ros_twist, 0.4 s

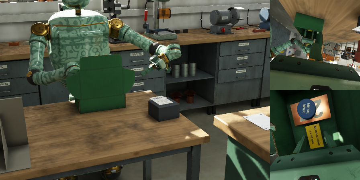R 525 -40 23, 1 42 -91, 100 -3 0, 55. L 577 242 170, -3 -86 -51, 100 -3 0, 0. Base. Camera 2147 -378 644, -89 32 -32, 35 94 -2

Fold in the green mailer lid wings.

right_twist: {linear: {x: 0.001, y: 0.000, z: 0.129}, angular: {x: 0.00, y: 0.00, z: 0.00}}
right_gripper: {position: 0.055}
left_twist: {linear: {x: 0.000, y: 0.000, z: 0.000}, angular: {x: 0.00, y: 0.00, z: 0.00}}
left_gripper: {position: 0.000}
cmd_vel: {linear: {x: 0.000, y: 0.000}, angular: {z: 0.000}}
